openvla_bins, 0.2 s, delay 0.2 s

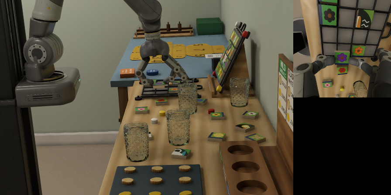R 47 -54 1890, 13 95 28, 99 -11 -8, 35, tips 0 -31 158, 30 109 169, 0 28 160, -30 109 169. Base. Camera 563, -6 -95 -30

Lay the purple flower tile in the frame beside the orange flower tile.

129 129 129 128 128 128 35 128 129 128 128 126 129 128 126 128 128 126 129 128 128 128
